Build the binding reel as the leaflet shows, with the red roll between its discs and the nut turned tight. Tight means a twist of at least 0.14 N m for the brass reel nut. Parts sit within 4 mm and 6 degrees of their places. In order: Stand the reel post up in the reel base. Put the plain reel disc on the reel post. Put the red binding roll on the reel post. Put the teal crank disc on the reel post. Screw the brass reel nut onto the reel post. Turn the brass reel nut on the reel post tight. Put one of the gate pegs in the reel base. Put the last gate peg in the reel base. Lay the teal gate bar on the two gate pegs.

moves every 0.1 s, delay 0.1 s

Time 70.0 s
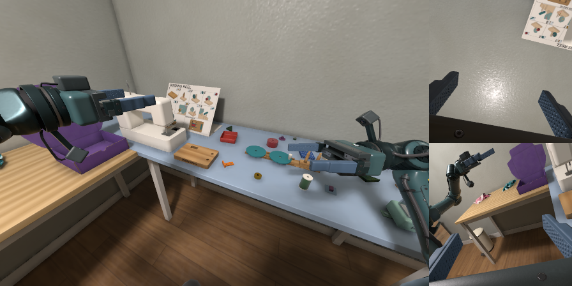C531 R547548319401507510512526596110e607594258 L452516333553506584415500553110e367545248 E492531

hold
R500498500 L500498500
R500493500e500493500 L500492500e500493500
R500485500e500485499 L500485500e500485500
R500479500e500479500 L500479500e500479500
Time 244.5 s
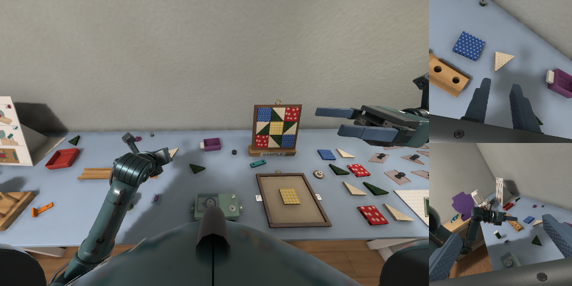C544 R558542315403507523524526594110e610589246 L446601337491567574592477532028e419610246 E500545

hold
hold
hold
L507501501499504500508
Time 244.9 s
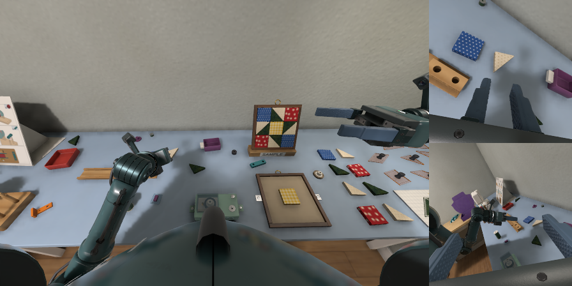C544 R558542315403507523524526594110e610589246 L446601337491567574592477532028e419610246 E500545

L515501502499508500500
L528502504498515501500
L540503505497522501500
L552503506496529501500
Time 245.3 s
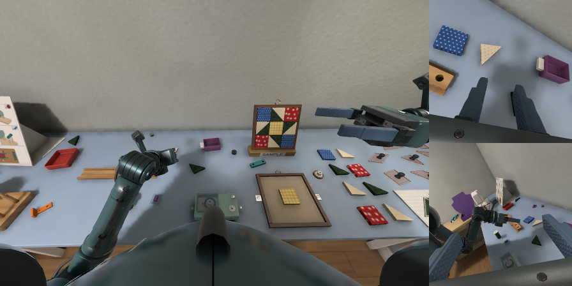C544 R558542315403507523524526594110e610589246 L455602339503569572596478517036e420609248 E500545

L560504506496534502500
L564504506496536504500
L564505505497536504500
L562504505498534505500
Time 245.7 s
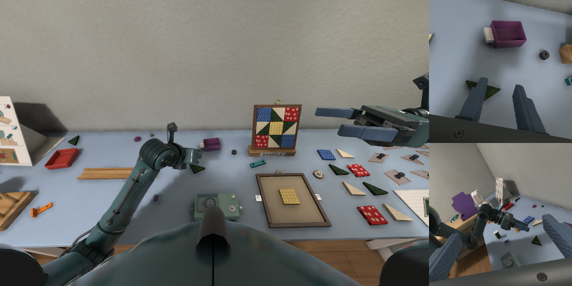C544 R558542315403507523524526594110e610589246 L481603341533574559594483470036e422606260 E500545

L562504505499533505500
L562504505500532506500
L561505505501530507500
L559505505501526507500
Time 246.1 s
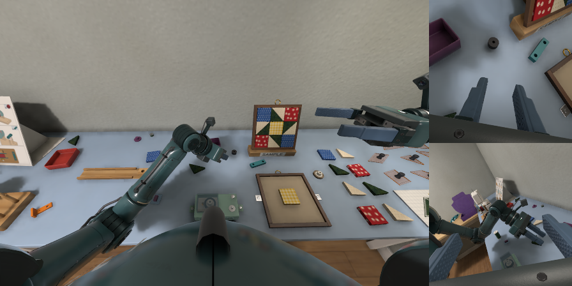C544 R558542315403507523524526594110e610589246 L504605344549578540574488433036e431600276 E500545

L558506505501524507500
L551508506502520506500
L544511506502516505500
L533514505502511504500
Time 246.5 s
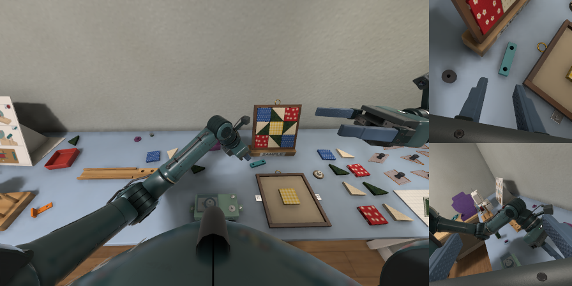C544 R558542315403507523524526594110e610589246 L531609346551583522544497410036e446590289 E500545

L523515503501506502500
L512513502501503501500
L505509502
L501505501500500500500
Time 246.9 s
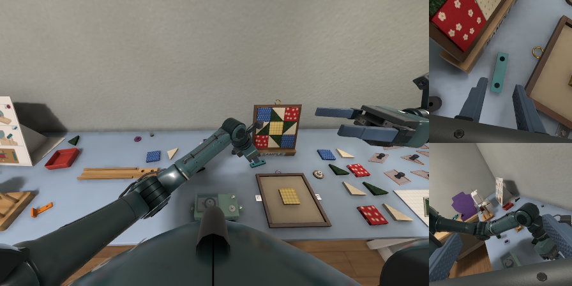C544 R558542315403507523524526594110e610589246 L540614348550584518535499406036e455586291 E500545

hold
hold
L503504501
L506508502
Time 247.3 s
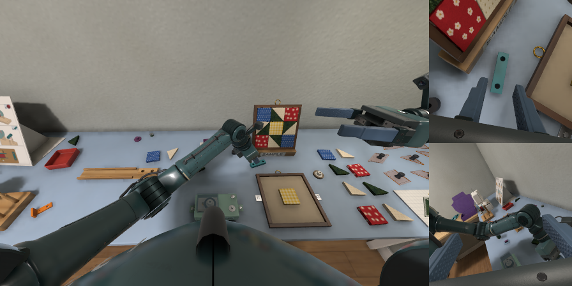C544 R558542315403507523524526594110e610589246 L540615348551584518535499406036e456586291 E500545

L510514503
L512518504
L512520504
L510519504
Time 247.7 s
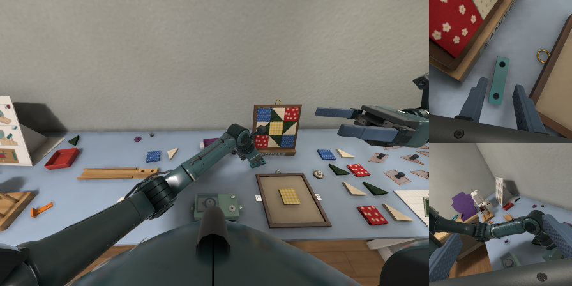C544 R558542315403507523524526594110e610589246 L544622349551584518535499406036e460585290 E500545

L508515503
L505510502
L502505501
hold
